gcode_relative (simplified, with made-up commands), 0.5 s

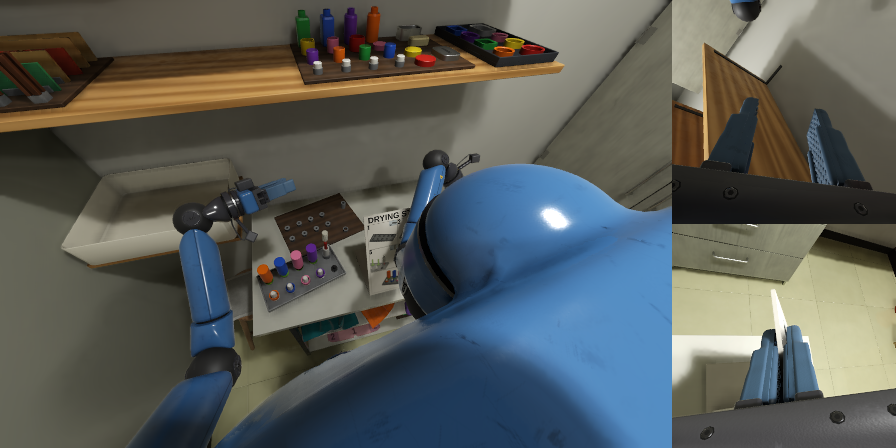R 217 -766 1064, -61 -50 -61, -79 36 50, 8. L 512 -215 1239, -5 -100 -7, 87 0 -50, 45. Base. Head -38 52. Camera 89 -47 1638, 48 -38 -79, -62 -78 0

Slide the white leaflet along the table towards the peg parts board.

T1 G91 G1 X24.7 Y26.8 Z-0.2 A0.2 B-0.2 C-0.2 S36.8
